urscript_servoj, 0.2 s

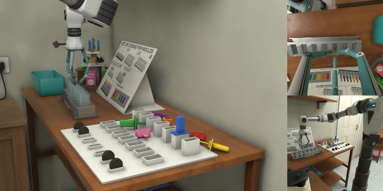R joints 60 42 -62 72 -113 86 -152, 613 -258 108, 4 2 -100, 100 -7 4, 22, tips 0 -17 200, 15 9 200, -15 9 199. Torso joints 526. Base. Camera -843 -681 419, 97 8 -25, 8 -100 0
servoj([1.0386, 0.7326, -1.0886, 1.2497, -1.9777, 1.5044, -2.6447])
rq_move(223)
set_thumb([0.000, -0.017, 0.200])
set_index([0.015, 0.009, 0.200])
set_middle([-0.015, 0.009, 0.199])
set_torso([0.526])
set_base([0.000, 0.000, 0.0000])

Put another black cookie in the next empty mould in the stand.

servoj([1.0472, 0.7598, -1.0835, 1.2981, -1.9647, 1.5292, -2.6257])
rq_move(217)
set_thumb([0.000, -0.020, 0.199])
set_index([0.018, 0.010, 0.199])
set_middle([-0.018, 0.010, 0.199])
set_base([0.000, 0.000, -0.0004])
